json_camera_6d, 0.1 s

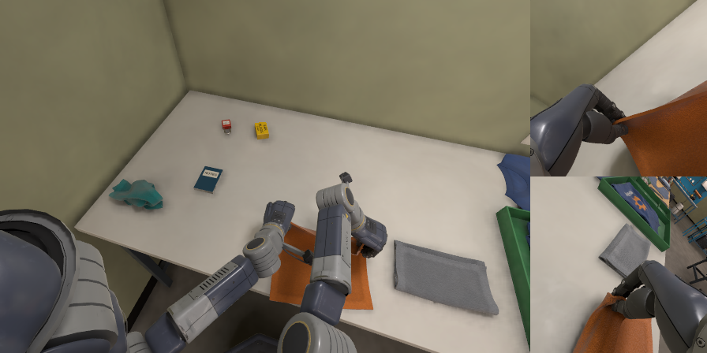R 278 186 741, 3 61 79, 98 15 -15, 0, tips 10 39 125, 22 50 126, 5 54 126, -12 47 122, -28 49 109. L 64 130 784, 12 28 95, -29 93 -24, 0, tips 15 -37 126, 22 -51 126, 5 -51 126, -13 -47 121, -28 -49 110. Base. Head 18 52. Camera 774, 0 -61 -79
{"right": {"position": [0.278, 0.186, 0.741], "rotation": [0.214, -0.774, 0.596, 0.976, 0.151, -0.154], "gripper": 0.000, "thumb": [0.010, 0.039, 0.125], "index": [0.022, 0.050, 0.126], "middle": [0.005, 0.054, 0.126], "ring": [-0.012, 0.047, 0.122], "little": [-0.028, 0.049, 0.109]}, "left": {"position": [0.064, 0.130, 0.784], "rotation": [0.950, 0.248, -0.191, -0.290, 0.927, -0.239], "gripper": 0.000, "thumb": [0.015, -0.037, 0.126], "index": [0.022, -0.051, 0.126], "middle": [0.005, -0.051, 0.126], "ring": [-0.013, -0.047, 0.121], "little": [-0.028, -0.049, 0.110]}, "base": [0.000, 0.000, 0.000], "head": [0.315, 0.909]}

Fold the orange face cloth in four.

{"right": {"position": [0.279, 0.187, 0.739], "rotation": [0.213, -0.775, 0.595, 0.976, 0.148, -0.157], "gripper": 0.000, "thumb": [0.019, 0.073, 0.110], "index": [0.019, 0.033, 0.118], "middle": [0.005, 0.044, 0.121], "ring": [-0.012, 0.046, 0.122], "little": [-0.027, 0.049, 0.109]}, "left": {"position": [0.063, 0.130, 0.783], "rotation": [0.950, 0.248, -0.189, -0.289, 0.928, -0.237], "gripper": 0.000, "thumb": [0.019, -0.072, 0.110], "index": [0.019, -0.032, 0.118], "middle": [0.005, -0.042, 0.122], "ring": [-0.013, -0.047, 0.121], "little": [-0.028, -0.049, 0.110]}, "base": [0.004, 0.000, 0.000], "head": [0.315, 0.909]}
